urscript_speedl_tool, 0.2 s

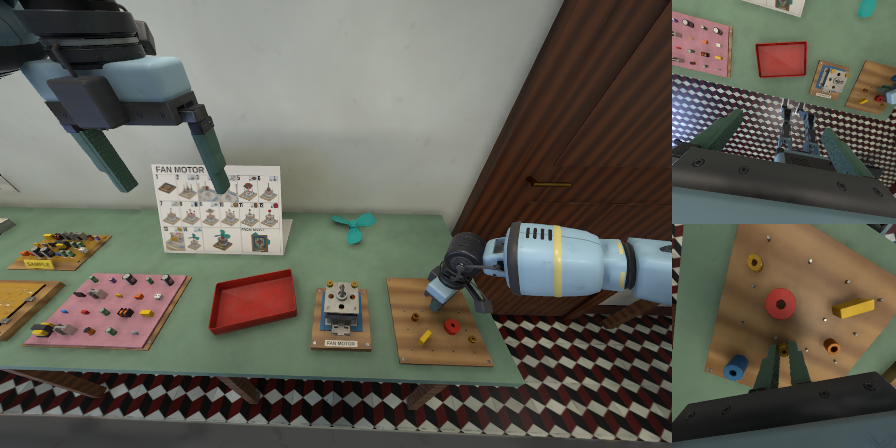R 274 570 305, 1 100 -1, -81 0 -58, 14. L -201 145 239, 0 100 0, 100 0 -3, 110. Base. Head 2 42. Camera 608, 0 67 74, 100 0 0

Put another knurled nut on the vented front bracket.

speedl(in_tool([-0.057, 0.104, -0.173, 0.01, -0.02, -1.43]), a=5) # right
rq_move(230) # right
speedl(in_tool([0.000, 0.000, 0.000, 0.00, 0.00, 0.00]), a=5) # left
rq_move(0) # left
set_base([0.000, 0.000, 0.00])
set_head([0.00, 0.00])
